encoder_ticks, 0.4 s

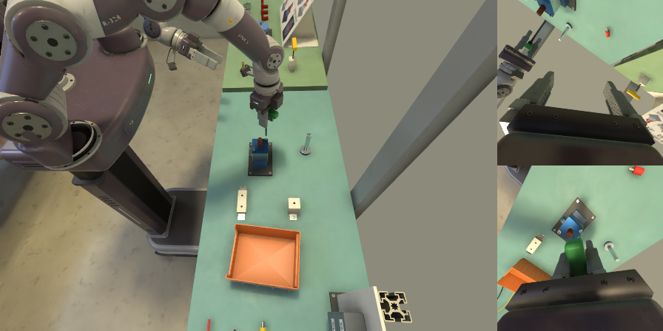R joints -28 47 23 70 0 40 64, 483 34 1046, 0 -1 -100, 59 81 -1, 24. L joints 68 21 63 120 -73 -69 2, 307 265 1098, 87 -24 -43, 4 91 -42, 94. Torso joints 903. Base. Camera 479 -482 1602, -7 53 -85, 100 4 -6
1732,2585,2307,2847,2045,2504,2779,24,2820,2283,2768,3417,1219,1258,2071,94,903,0,0,2048

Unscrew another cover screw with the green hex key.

1731,2587,2311,2844,2043,2498,3345,0,2821,2283,2768,3416,1219,1258,2071,94,903,0,0,2048
